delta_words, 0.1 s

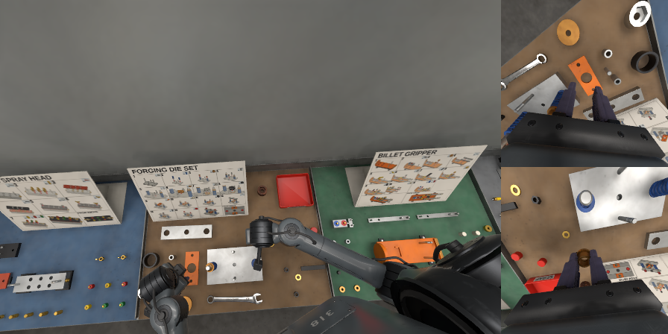R 32 852 53, 0 100 0, -100 0 -7, 23. L -245 862 -76, 0 100 0, -78 1 62, 33. Base. Head -29 69. Camera 995, 0 93 36, 100 0 0

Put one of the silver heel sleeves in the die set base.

R left 6 up 26 near 45 tipaway 0 close 23 L left 38 down 28 near 11 cw 18 B500500500
